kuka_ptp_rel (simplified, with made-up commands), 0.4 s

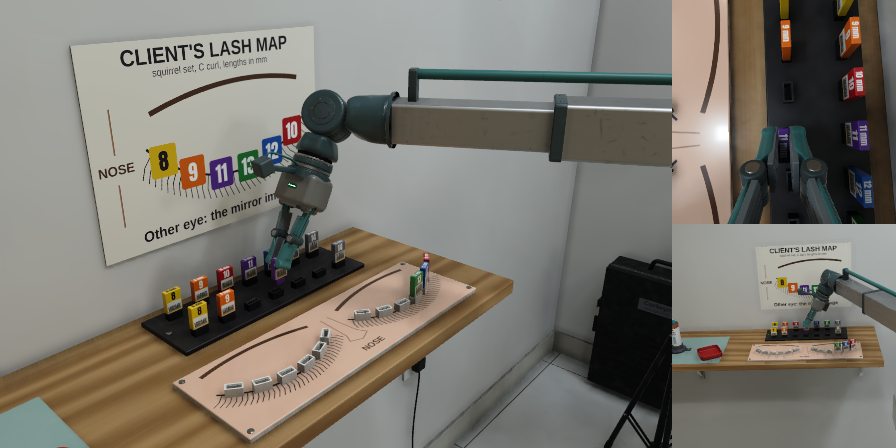R joints -25 89 225 203 27 -77 112, 856 489 67, 0 49 -87, 100 -1 0, 8. Torso joints 655. Camera 215 1049 461, 63 -68 -37, -73 -68 -1

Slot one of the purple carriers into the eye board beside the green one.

PTP_REL {A1 0.50, A2 0.94, A3 -44.4, A4 -44.0, A5 -0.86, A6 0.66, A7 3.54}
GRIP(0.0)
